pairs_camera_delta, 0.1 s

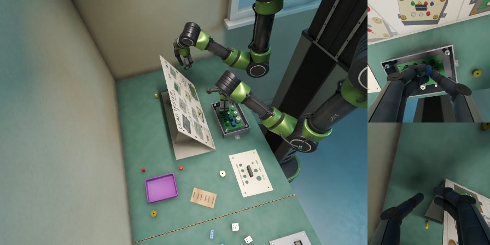R 2 -310 1134, 9 51 85, 68 59 -43, 18, tips 0 -18 146, 12 17 146, -12 17 146. L 192 -79 1012, 9 57 82, 9 -82 56, 2, tips 0 10 145, 12 -12 148, -12 -6 146. Base. Camera 926, -9 -52 -85

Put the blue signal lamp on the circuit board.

R: position x=+0 y=+0 z=+0 grip=-1 thumb thumb_x=+0 thumb_y=+1 thumb_z=+0 index index_x=+0 index_y=+1 index_z=+0 middle middle_x=+0 middle_y=+0 middle_z=+0 | L: position x=+4 y=+4 z=+24 rotation rx=+0.6 ry=+0.2 rz=+0.3 grip=-2 thumb thumb_x=+0 thumb_y=-4 thumb_z=-2 index index_x=+0 index_y=+6 index_z=-2 middle middle_x=+0 middle_y=-1 middle_z=+0 | base forward=+0 left=+0 turn_left=+0.0
